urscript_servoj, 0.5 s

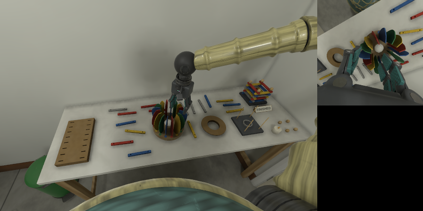R joints 131 54 44 129 -79 -68 111, 565 -244 216, 0 -1 -100, 73 68 0, 58. Torso joints 660. Base. Camera 128 -21 729, 66 -18 -73, -26 -97 0
servoj([2.2828, 0.9449, 0.7732, 2.2584, -1.3756, -1.1897, 1.9392])
rq_move(123)
set_torso([0.660])
set_base([0.000, 0.000, 0.0000])

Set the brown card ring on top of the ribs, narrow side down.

servoj([2.3530, 1.2260, 0.6801, 2.2488, -1.4711, -1.3240, 1.2434])
